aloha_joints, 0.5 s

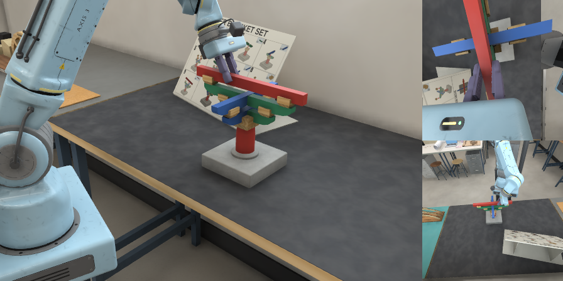R joints 12 25 40 106 154 -82 146, 529 51 1041, 15 -47 -87, -95 -30 0, 17. Torso joints 491. Base. Camera 14 -752 1352, 45 77 -45, 86 -50 0
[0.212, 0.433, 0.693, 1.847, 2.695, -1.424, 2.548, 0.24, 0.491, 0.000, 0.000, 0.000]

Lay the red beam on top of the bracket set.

[0.214, 0.435, 0.694, 1.843, 2.703, -1.426, 2.542, 0.43, 0.491, 0.000, 0.000, 0.000]
